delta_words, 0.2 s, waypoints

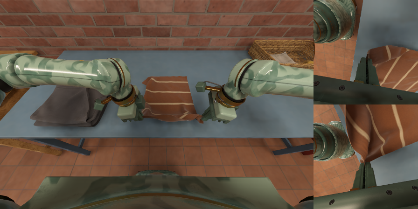R 192 372 190, -13 99 1, 16 1 99, 2. L -66 371 192, 21 98 0, 0 0 100, 3. Base. Head 0 56. Camera 497, 0 83 56, 100 0 0

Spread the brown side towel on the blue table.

R left 3 away 4 close 2 L left 2 up 1 away 4 tipaway 0 close 3 B498498500
